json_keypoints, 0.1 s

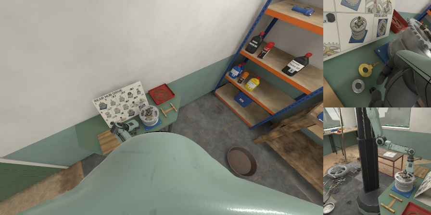R 490 232 14, -6 6 -100, 73 -68 -9, 5, tips 22 39 129, 24 74 131, 8 52 89, -14 48 79. Base. Head -3 58. Camera 99 -4 992, 53 -3 -85, -5 -100 0
{"arm": {"points": [497.9, 224.8, 133.6, 481.2, 241.0, 15.2, 499.5, 223.9, 12.9], "thumb": [21.8, 38.7, 128.9], "index": [23.8, 73.9, 130.6], "middle": [8.2, 52.1, 89.0], "ring": [-13.6, 48.2, 79.4]}, "base": [0.0, 0.0, 0.000], "head": [-0.055, 1.013]}

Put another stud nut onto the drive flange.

{"arm": {"points": [498.5, 225.1, 125.9, 481.3, 241.7, 7.6, 499.0, 223.9, 5.2], "thumb": [21.3, 38.5, 129.1], "index": [24.5, 73.9, 130.7], "middle": [8.2, 52.3, 88.7], "ring": [-13.7, 48.2, 79.5]}}
